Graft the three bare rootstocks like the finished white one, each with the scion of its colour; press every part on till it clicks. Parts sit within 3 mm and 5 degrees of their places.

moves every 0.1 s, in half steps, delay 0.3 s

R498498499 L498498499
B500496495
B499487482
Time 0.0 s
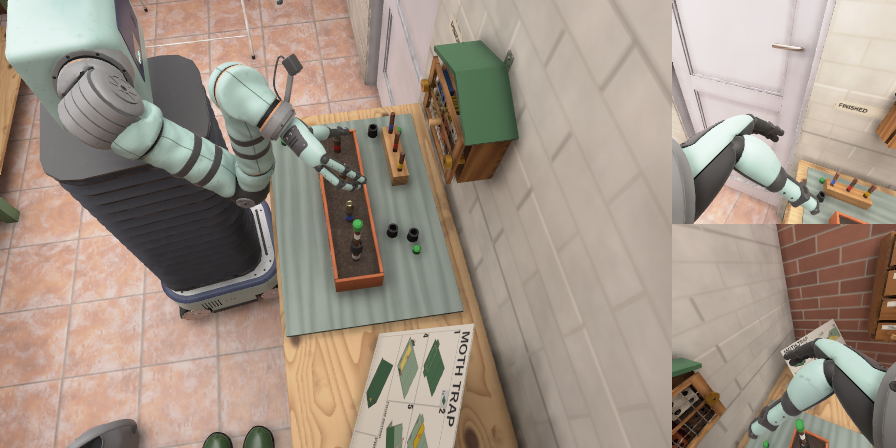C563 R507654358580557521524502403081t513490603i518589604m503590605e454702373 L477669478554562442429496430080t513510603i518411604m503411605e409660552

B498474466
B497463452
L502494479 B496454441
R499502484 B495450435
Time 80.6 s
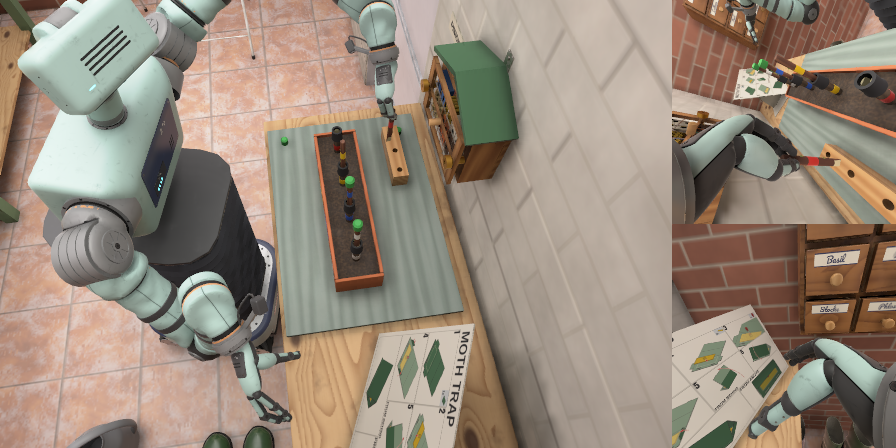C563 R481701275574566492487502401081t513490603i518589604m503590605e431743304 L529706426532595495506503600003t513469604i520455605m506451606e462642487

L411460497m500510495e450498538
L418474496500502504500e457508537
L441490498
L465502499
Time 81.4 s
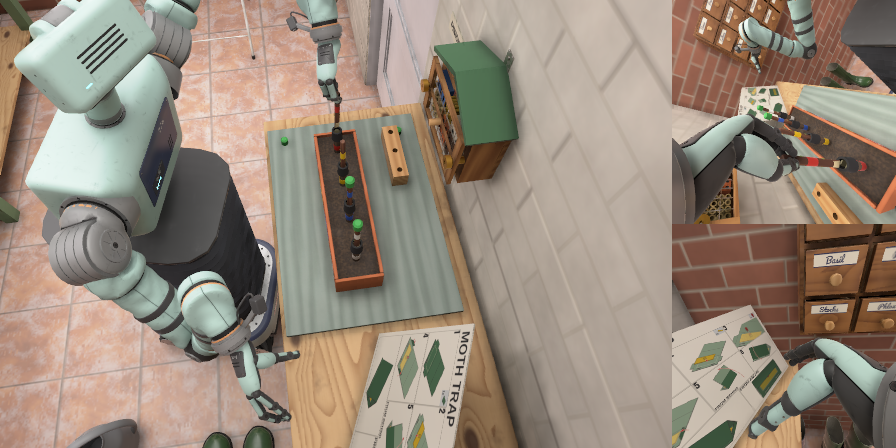C563 R481701275574566492487502401081t513490603i518589604m503590605e430742303 L499693424527596496506503600002t514468604i520456604m505452606e441636500

hold
L495500502498516499500
L494506504496530498500
L496516503499522497500
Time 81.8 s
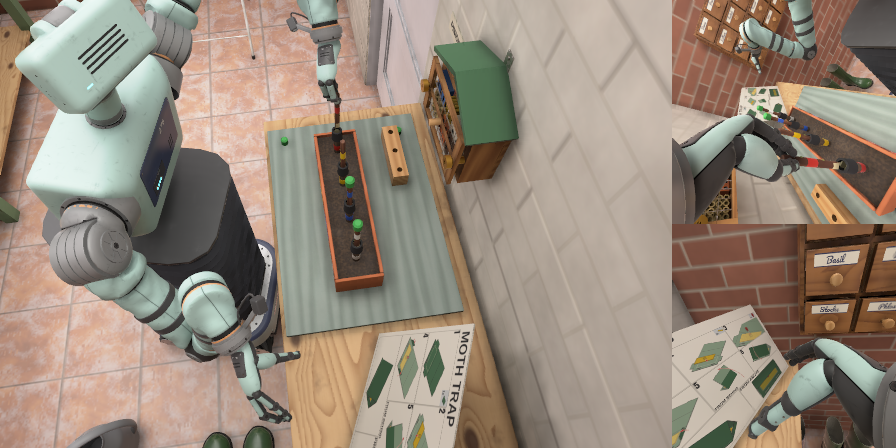C563 R481701275574566492487502401081t513490603i518589604m503590605e430742303 L499693424527596495506503600003t513469604i520455605m505451606e441636500

L497524501
L497526501
L496526500
L496522498
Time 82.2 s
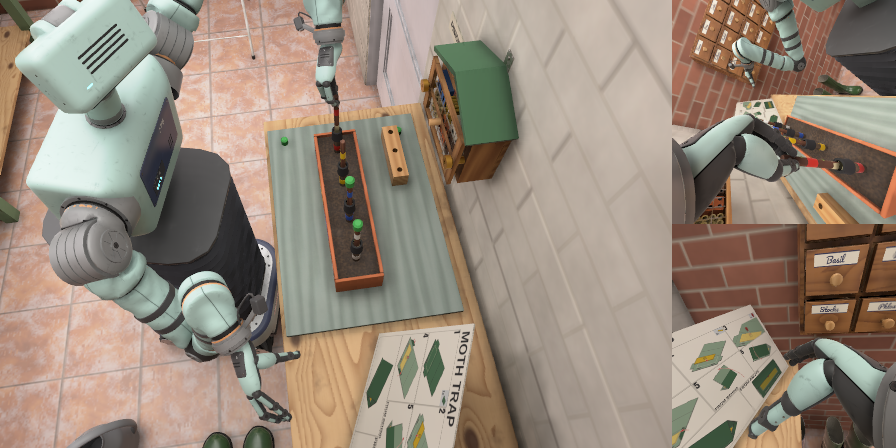C563 R481701275574566492487502401081t513490603i518589604m503590605e430742303 L498696424527596490520504598003t513469604i520455605m505451606e443638501

L498516499
L497508501
hold
Lt499488496i500502499m499509495
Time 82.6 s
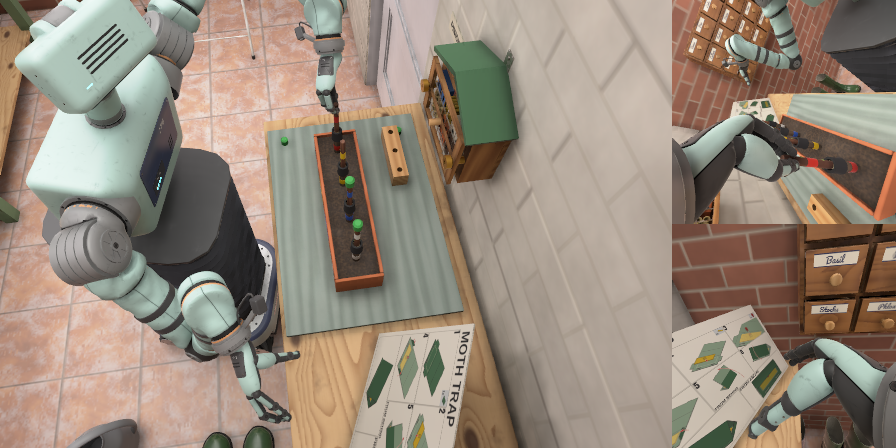C563 R481701275574566492487502401081t513490603i518589604m503590605e430742303 L498702424527596490520504598003t513469604i520455605m505451606e445640501

Lt499487495m499510495
Lt499490496m500508496
L500500500t500497499i499500500m500503499
Lt500501500i500499500m501500500
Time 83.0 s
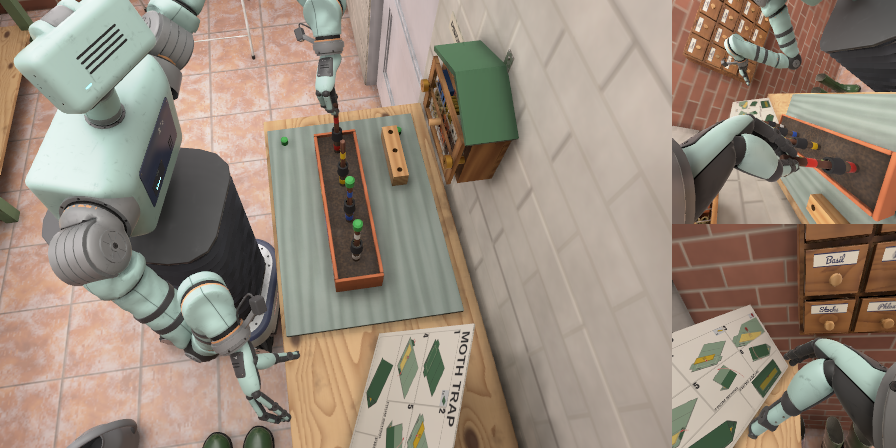C563 R481701275574566492487502401081t513490603i518589604m503590605e430742303 L498702424527596490520504598003t512469604i520456605m505451605e445640501

Lt500502500i500498500m500499500
Lt500502500i500497500m500498500
Lt500502500i500496501m500498500
Lt500505500i500492501m500494500
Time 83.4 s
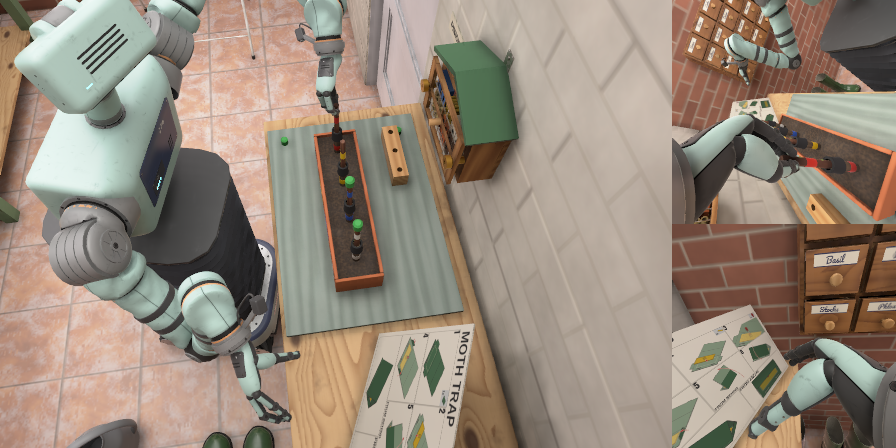C563 R481701275574566492487502401081t513490603i518589604m503590605e430742303 L498702424527596490520504598005t512470604i519456604m505450606e445640501

Lm500495500
Lm500497500
Li500497500
L498496499499500502500m500501500
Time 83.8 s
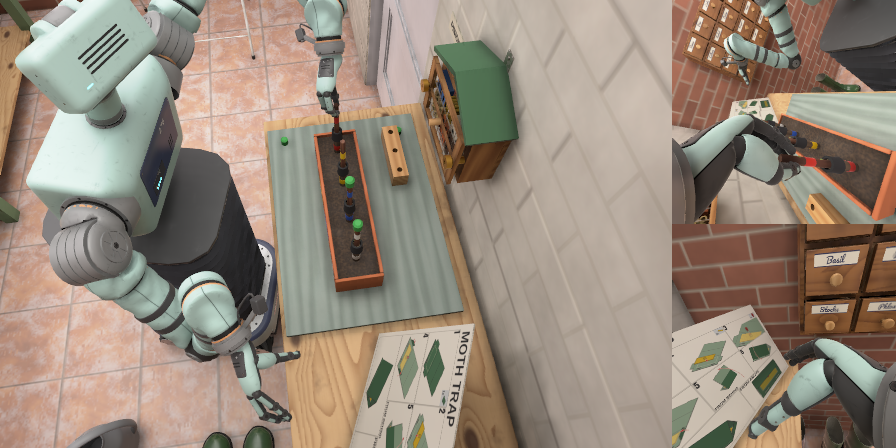C563 R481701275574566492487502401081t513490603i518589604m503590605e430742303 L498703424527596490520504598013t512474604i520450605m505446606e445640500

L498488499502500510500
L500478500506500519500
L503470499509500522500
L504466502510500525500
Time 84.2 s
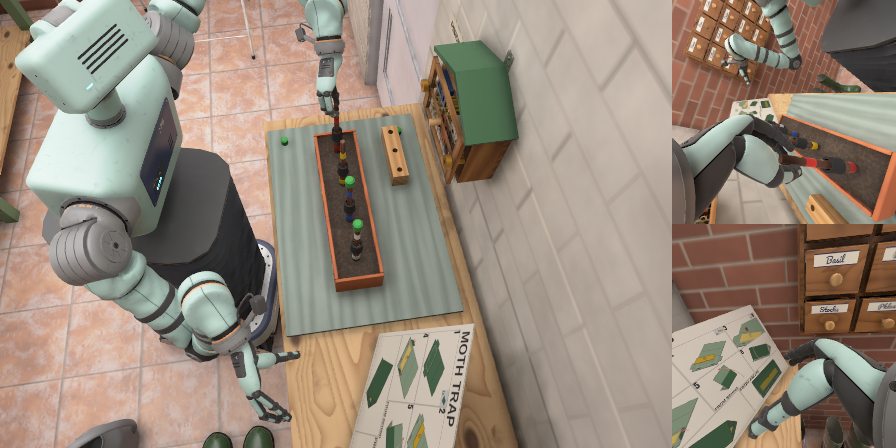C563 R481701275574566492487502401081t513490603i518589604m503590605e430742303 L498702424525596490520505598018t512476604i520446605m505445606e445640500

L506474510510500525500
L507486517507500521500
L505498513
L501506507501500503500
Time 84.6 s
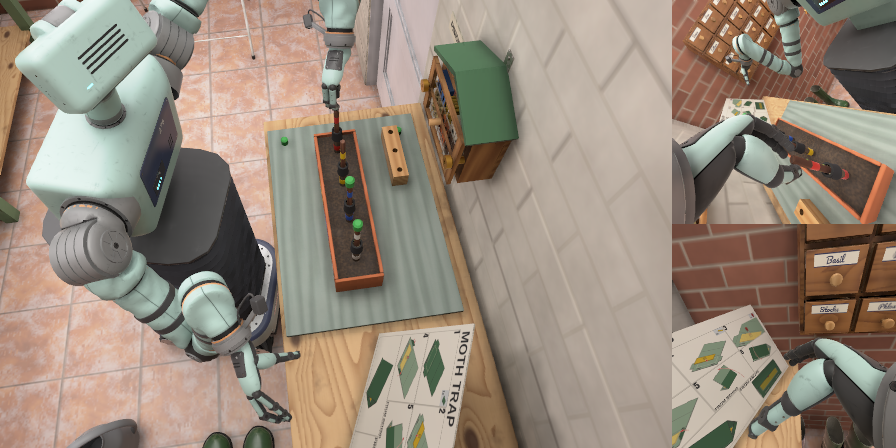C563 R481701275574566492487502401081t513490603i518589604m503590605e430742303 L499696425507600497520501598018t512476604i520445605m505445606e449637496

L499510502
L498514499
L499516497m500499500
L501518498
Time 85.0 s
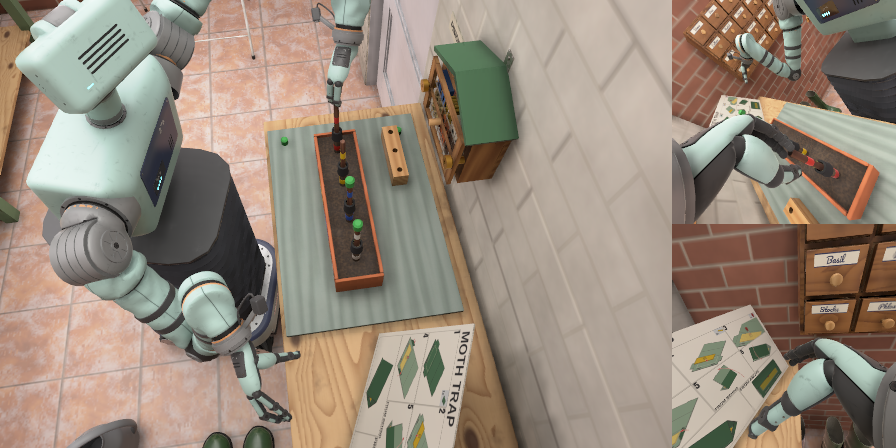C563 R481701275574566492487502401081t513490603i518589604m503590605e430742303 L500697428500600499520501598018t512476604i520445605m505446606e451637494

L501518503i501498501
Li501496502m501496502
hold
Li501495502m501495502
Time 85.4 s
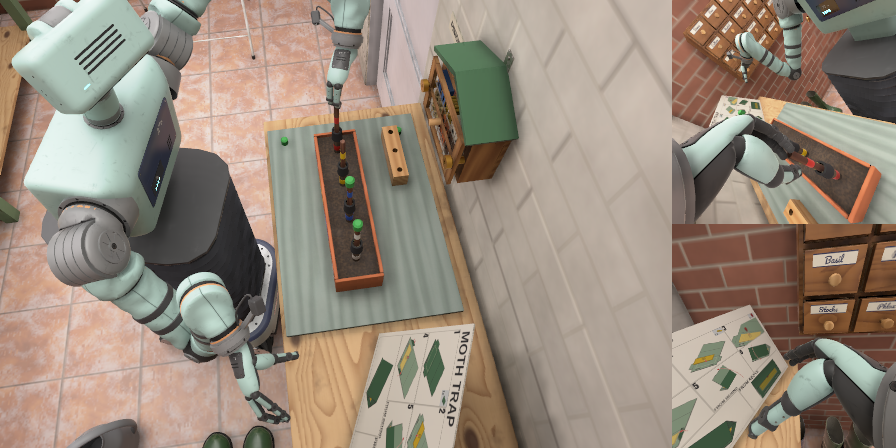C563 R481701275575566492487502401081t513490603i518589604m503590605e429742303 L500698427500600499520501598015t512476604i519448604m505448604e452637493

L500514504i501494502
L500500504m500494502
L501482507t500501500i501492502m500493502e495486493
L512470512502494496500i501493502m500494502e491484496
L525468517503486493500t500503500i500497500m500498500e493492501
L546492529503478490500i499500499e502502501
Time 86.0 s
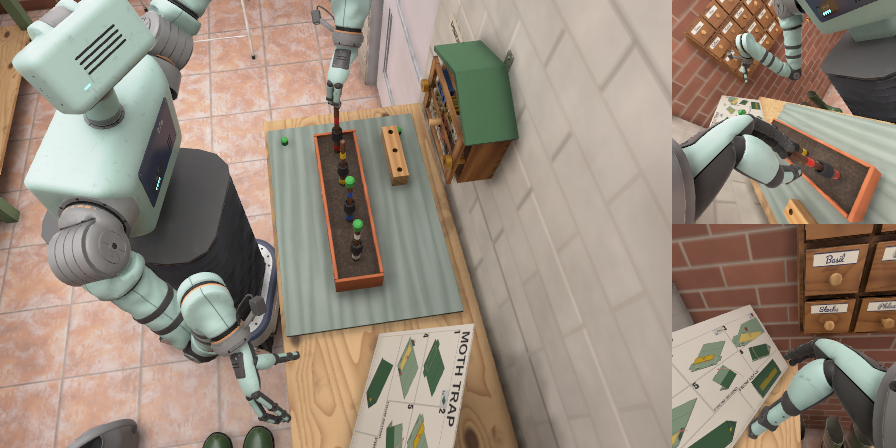C563 R481701275574566492487502401081t513490603i518589604m503590605e430742303 L500697427500600499520501598018t512476604i520446605m506446605e452638493

L564522538502472487500m500501499
L567554537503468486500t501504500i500499499m500498499
L560576532503466484500m500498499
L555584529503468484500t500505500i500496500m500496500
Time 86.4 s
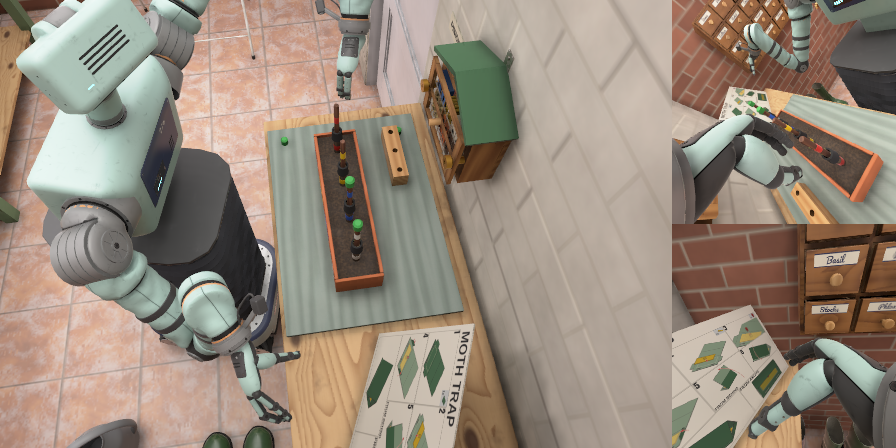C563 R481701275574566492487502401081t513490603i518589604m503590605e430743303 L507693432504600500510499600025t512478604i520440606m506441606e450636494

L551584527503468486500t500503500i500497500
L551584527502466483500t500503500i500497500m500497500
L553584528502466483500
L549586528503468484500
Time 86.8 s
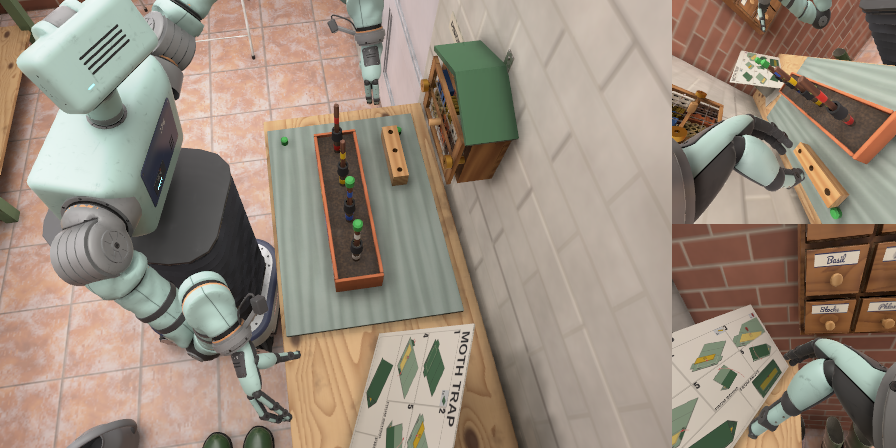C563 R481701275574566492487502401081t513490603i518589604m503590605e430743303 L521709439513599504485497599030t513482604i520439605m506439605e454641494

L543588525503468484500
L535590519501468485500
L525588512501470485500
L513570506502478487500
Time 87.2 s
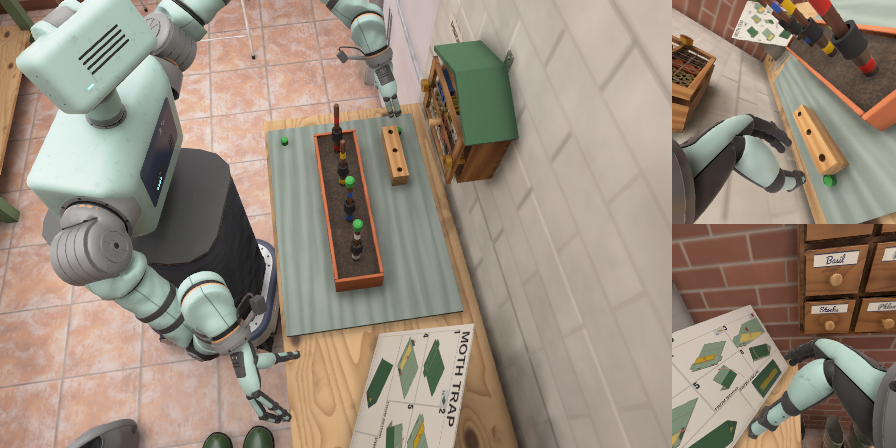C563 R481701275574566492487502401081t513490603i518589604m503590605e430743303 L533728446522597511461499592036t513485604i520436605m506436605e460648492

L502546501502488492500
L498522499502494496500
hold
hold
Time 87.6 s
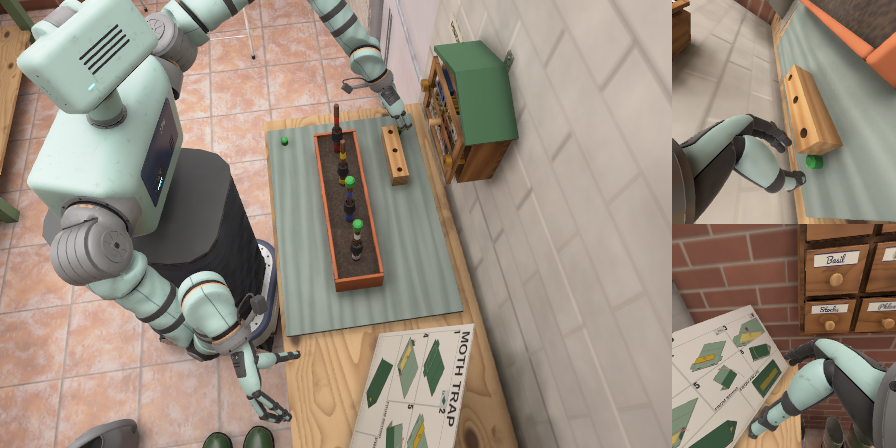C563 R481701275574566492487502401081t513490603i518589604m503590605e430743303 L540746449528594517443503582036t513485604i520436605m506436605e468654485

hold
L496506498t500499500i500501500m500501500
L496514498t500497500i500502500m500503500
L498516499i500501500m500501500
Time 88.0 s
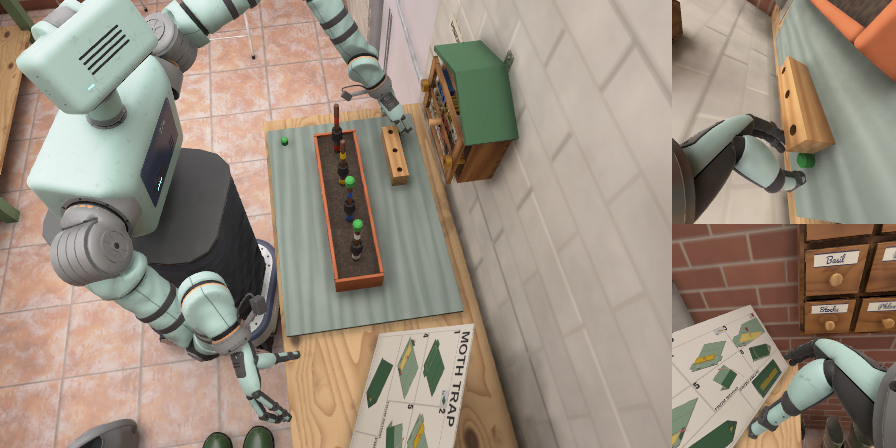C563 R481701275574566492487502401081t513490603i518589604m503590605e430743303 L540750449529594518441503580036t513485604i520436605m506436605e470654483

L497514501t500493499i499503500m500503499
L497512501t500498500i500503500m500503500
L496510498t500497500i500501500m500502500
Lt500494499i500503500m500503500
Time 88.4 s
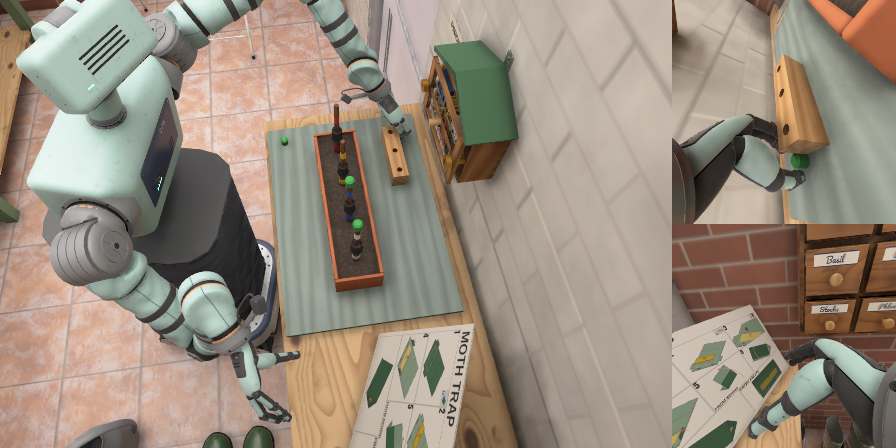C563 R481701275574566492487502401081t513490603i518589604m503590605e430743303 L540752449529594518441503580032t513483604i520438605m506438605e471657482

L496502500t501490498i500505499m499505499
Li500506499
Lt500497500i501504500
Lt500496499i500505499m500503499
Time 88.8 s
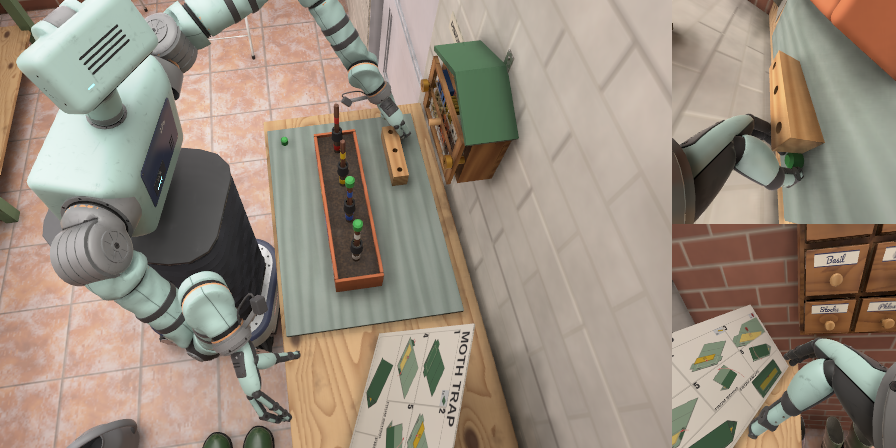C563 R481701275574566492487502401081t513490603i518589604m503590605e430743303 L540755449529594518440503580027t513479604i519439605m506440605e471659483

L495498502i500504500
L495486502t500495499i500505500m500503500
L498472504500504500500m500503500
L512454508500512500500t500495499m500504499
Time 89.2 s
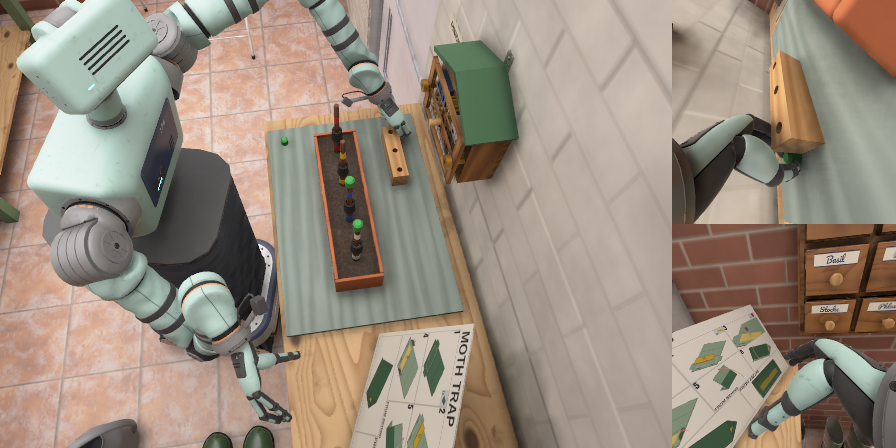C563 R481701275574566492487502401081t513490603i518589604m503590605e430743303 L541755449529594518440503580016t513472603i519442605m505444604e471659483

L523436511502518501500t500496499m500504499
L518420500502522501500t500497499
L502408481499526502500t500495499
L482408460499526502500t500496499
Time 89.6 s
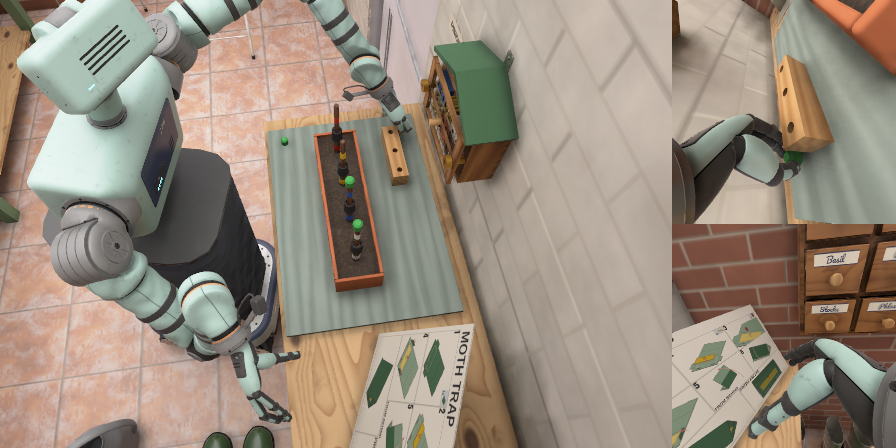C563 R481701275574566492487502401081t513490603i518589604m503590605e430743304 L542749450529594517444503583014t514472603i519445605m505445605e469658486

L464414445499528502500t500495498
L455422438499528502500t500493498i500503499
L448430437498528504500t500492498m500504499
L445436435500528504500t500493498
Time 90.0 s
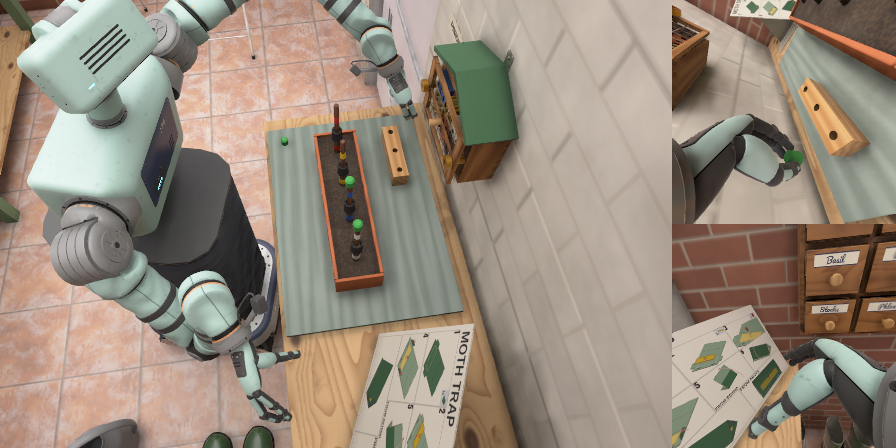C563 R481701275574566492487502401081t513490603i518589604m503590605e430743303 L543731446531594511460502591014t513472603i519445605m505446605e464654490

L441438434501528503500t500493498i500503499
L441438434499528502500i500504499m500505498
L439438433498528504500
L438438435500528504500
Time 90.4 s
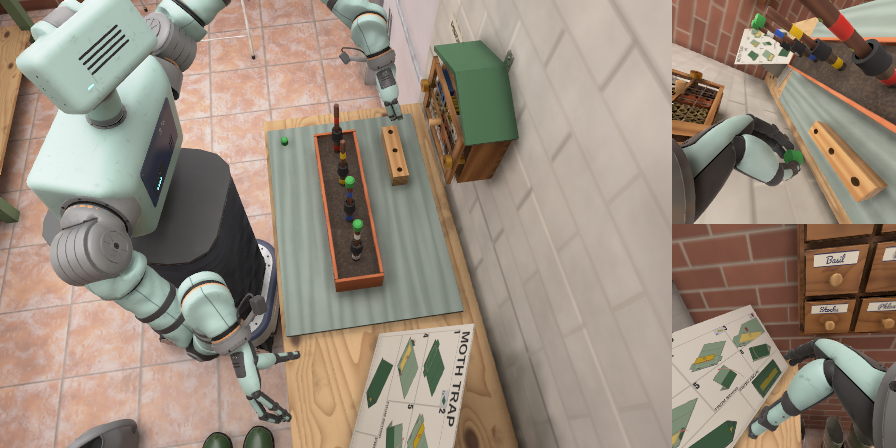C563 R481701275574566492487502401081t513490603i518589604m503590605e430743303 L532716432531595505480502598013t514472603i520445605m505446605e460645491

L438438435500528504500
L440438435498528504500
L442438436498528504500
L446446442498524504500
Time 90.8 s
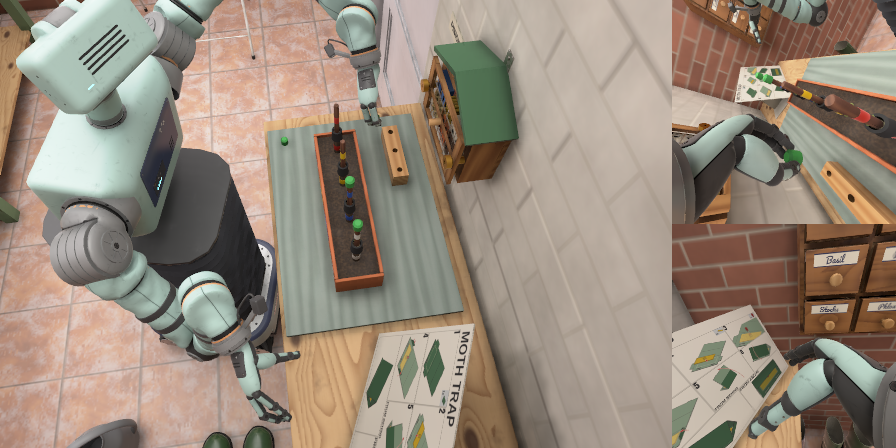C563 R481701275574566492487502401081t513490603i518589604m503590605e430743303 L519702418530595498502501600013t514472603i520446605m505446605e458639489

L454458453499520502500
L468488469499518502500
L484516483499514502500t501496499i499502500m500503500
L493530492499510502500
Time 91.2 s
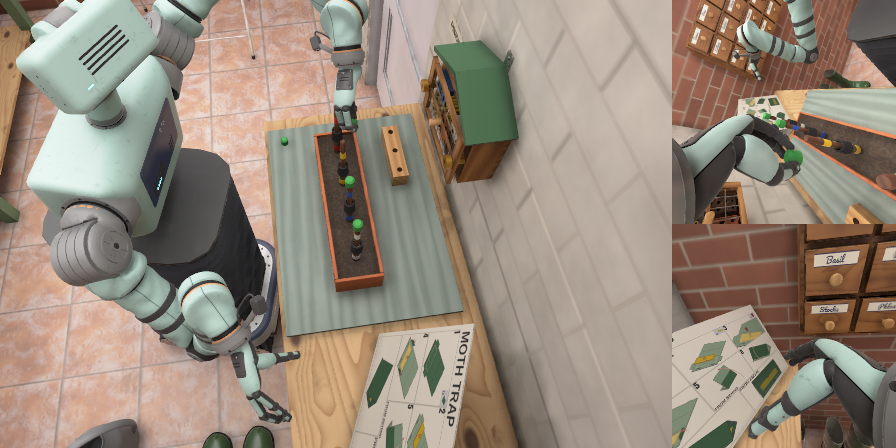C563 R481701275574566492487502401081t513490603i518589604m503590605e430743303 L507690404527596492521502598013t514472603i520446605m505446605e457634485

L496534498499508502500m500503499
L497522501t500495499m500504499
hold
hold
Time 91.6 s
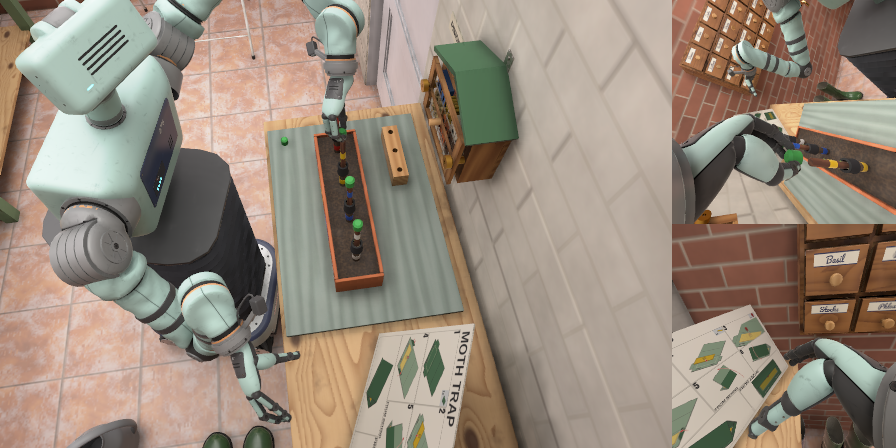C563 R481701275574566492487502401081t513490603i518589604m503590605e430743303 L503691399525596489532502595014t514472603i520445605m505446605e460635483

hold
L500498504504500495500
L501502507507500490500
L498508504
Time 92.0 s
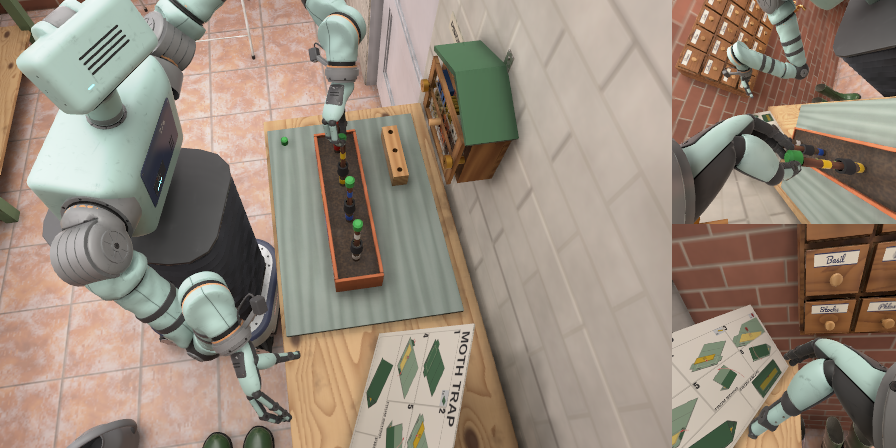C563 R481701275574566492487502401081t513490603i518589604m503590605e430743303 L502695399524596488534503594014t514472604i520445605m505446605e461636483

L497512501
L498512499
L498510499
L497506501
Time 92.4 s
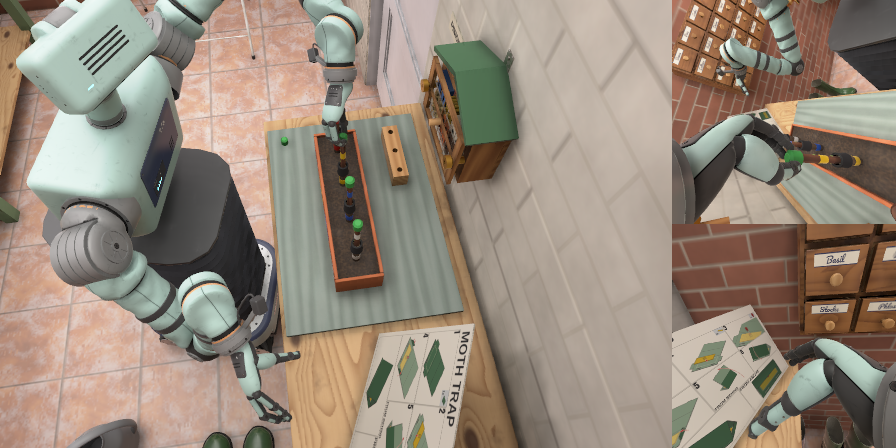C563 R481701275574566492487502401081t513490603i518589604m503590605e430743303 L503696400528595491534498594014t514472604i520445605m505446605e460635483

hold
hold
hold
hold
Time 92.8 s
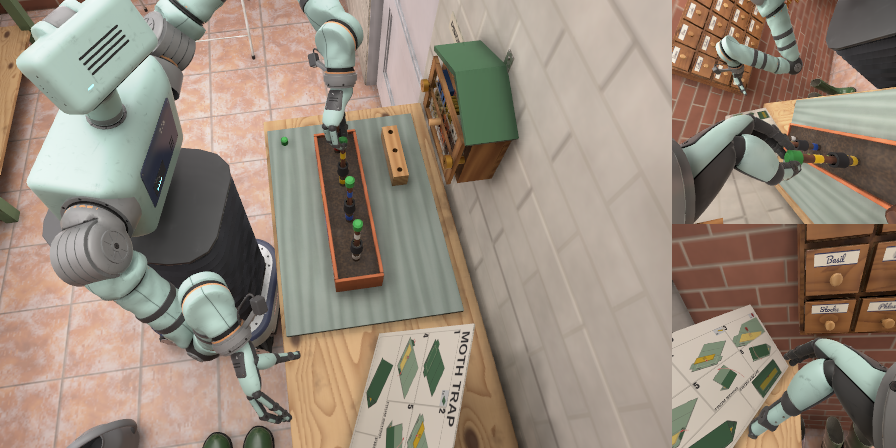C563 R481701275574566492487502401081t513490603i518589604m503590605e430743303 L503698400528596491534498594014t514472604i520445605m505446605e461636482

hold
L497498501
hold
Lt499494498i500503499
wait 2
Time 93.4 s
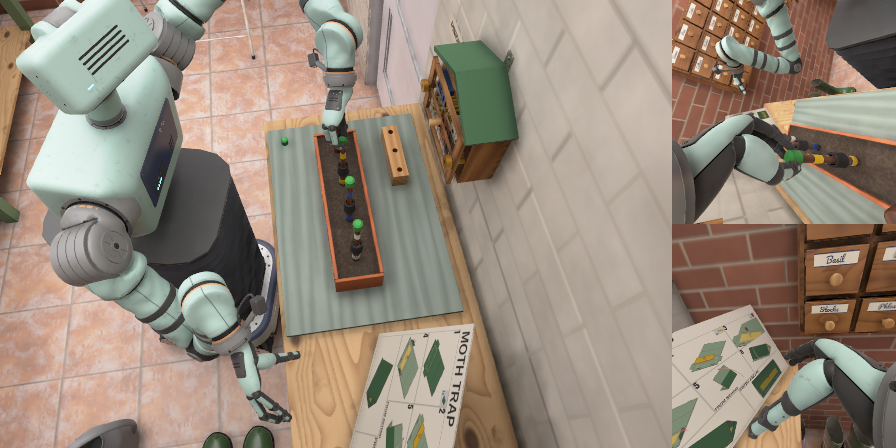C563 R481701275574566492487502401081t513490603i518589604m503590605e430743303 L503698400528596491534498594014t514472604i520445605m505446605e461636483

Lt500497499i500501500m500502499
Lt501500500i500499500m500501500
Lt501501500m500499500
Lt500502500i500498500m500498500
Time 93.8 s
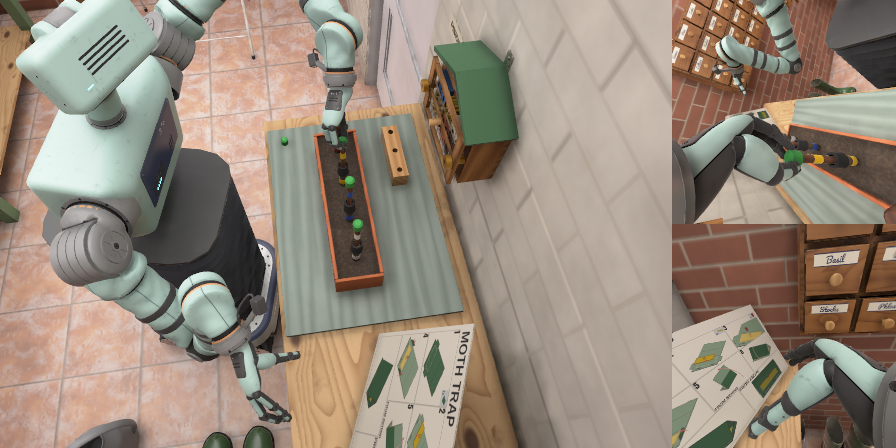C563 R481701275574566492487502401081t513490603i518589604m503590605e430743303 L503699400528596491534498594013t514472604i520446605m505446605e461636483

Lt500502500i500497500m500497500
Lt500503500i500497500m500497500
Lt500504500m500496500
Lt499504500
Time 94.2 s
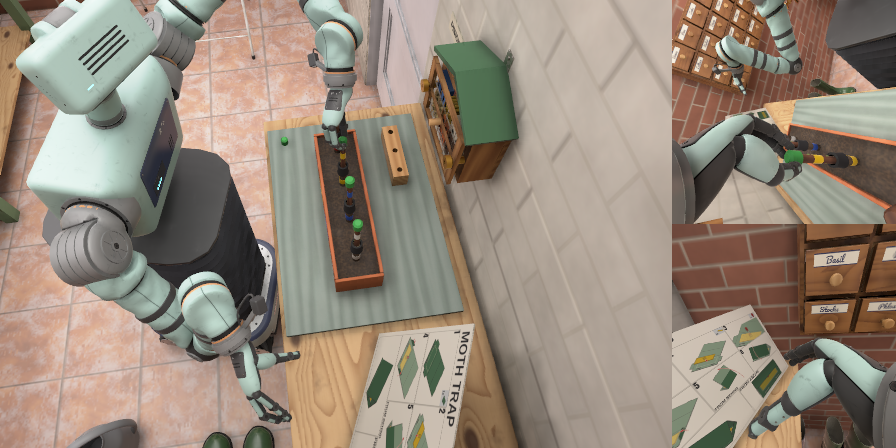C563 R481701275574566492487502401081t513490603i518589604m503590605e430743303 L503699400528596491534498594016t514474604i520445605m505445606e461636483

Li500499500
Lt499503501
L499494502502500505500
L500488500505500513500
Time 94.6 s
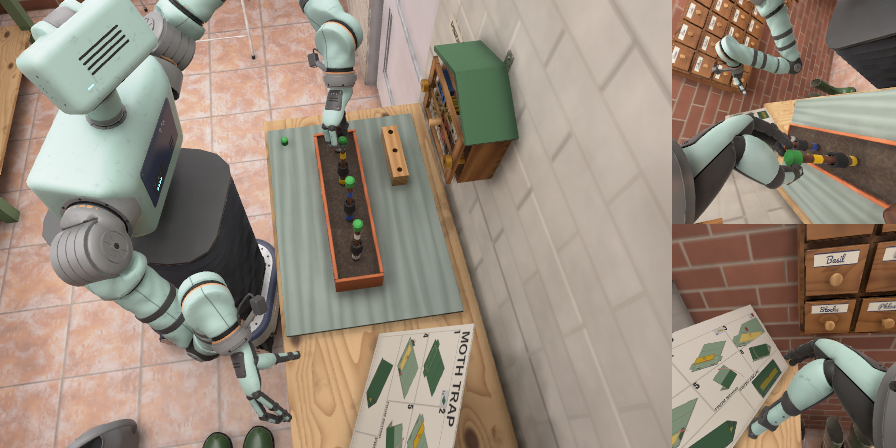C563 R481701275574566492487502401081t513490603i518589604m503590605e430743303 L503699400528596491534498594024t514478604i520442605m505441606e461636483

L502482501507500523500
L504478502509500527500
L505480509507500526500
L508484520506500525500
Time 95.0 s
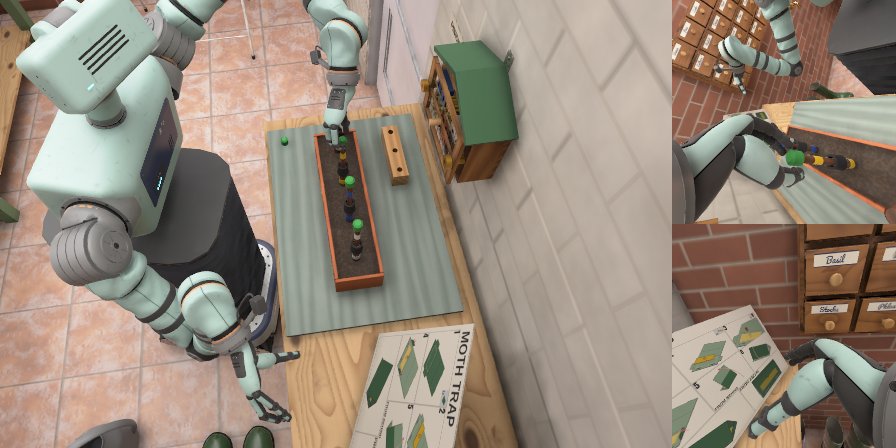C563 R481701275574566492487502401081t513490603i518589604m503590605e430743303 L503697400521598494534499594027t513481605i520441605m505440606e462636481

L507492521505500518500
L503502512503500508500
L500510504
L497514501
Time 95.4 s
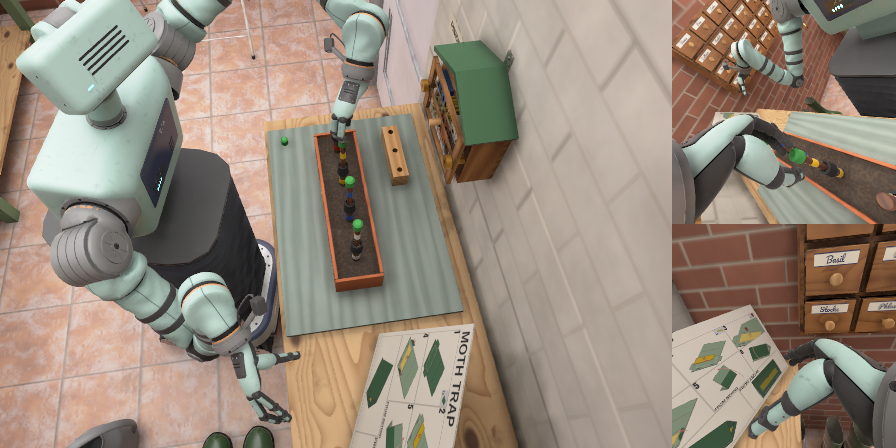C563 R481701275574566492487502401081t513490603i518589604m503590605e430743303 L504694403502600499534500594027t513481605i520441605m505440606e465637477

L498518499
L500522500
L502524501
Li500497502
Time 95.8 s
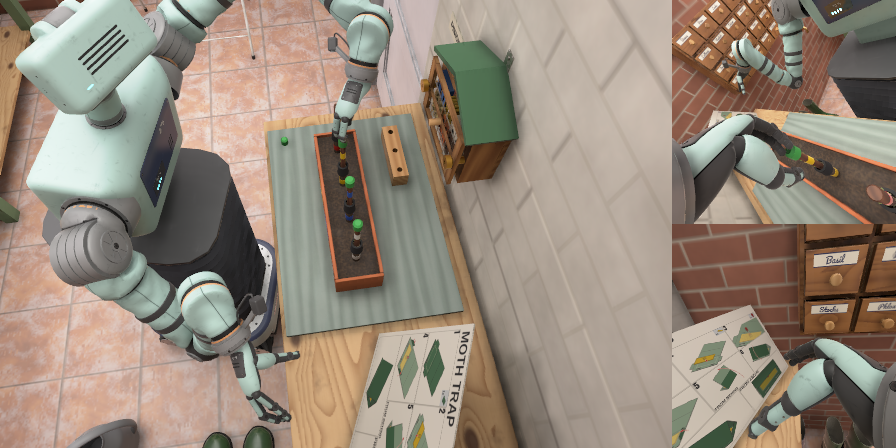C563 R481701275574566492487502401081t513490603i518589604m503590605e430743303 L504696404500600499534501594026t513481605i520442605m505442605e466638477

Lm501496502
Li500495502
Li501494502m501495502
L502514505
L502498505i501493503m501495503
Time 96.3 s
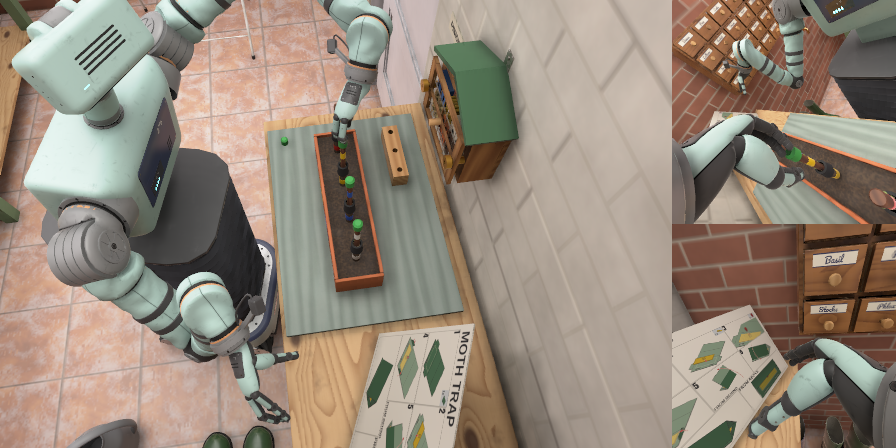C563 R481701275574566492487502401081t513490603i518589604m503590605e430743303 L504696403499600498534502594024t513481605i520444604m505443604e467639476

L493486505t500501500i501493502m501495503
L479478507502502496500
L452482512501502494500t500503499i500498499m499497499
L426500520500504491500t500502500i499501499m499500499e460484541
L416524530498506490500t500503500i499500499m499500498
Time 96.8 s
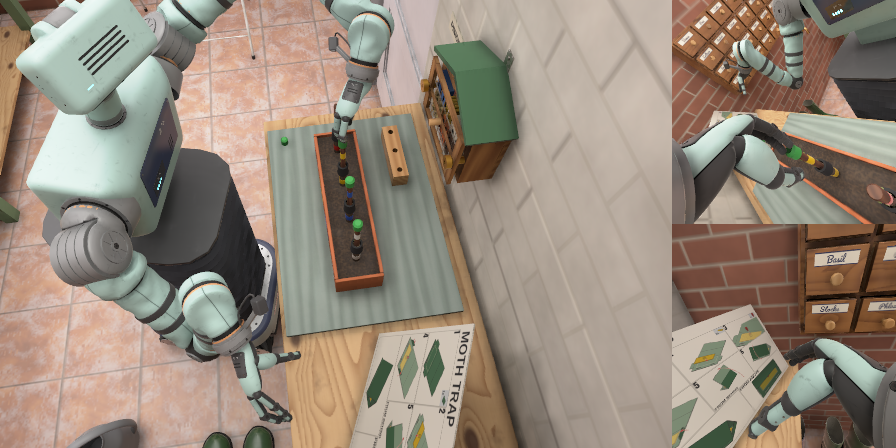C563 R482701275574567492487502401081t513490603i518589604m503590605e430743303 L505695404499600499534501594030t513481605i520438607m506438607e466638477

L423548540497506492500m500500499
L438566545497506492500t500502500
L453580546498506490500
L463586549498506490500
